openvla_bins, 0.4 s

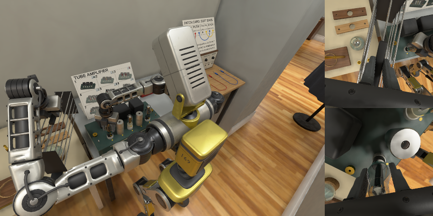R -299 117 919, -12 72 68, 99 17 0, 42. L -429 24 645, -20 36 91, 97 -7 24, 16. Base. Camera 885, 12 -72 -68

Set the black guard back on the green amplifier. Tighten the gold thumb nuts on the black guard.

128 125 125 128 127 128 130 128 128 128 128 128 128 1 128 128 128
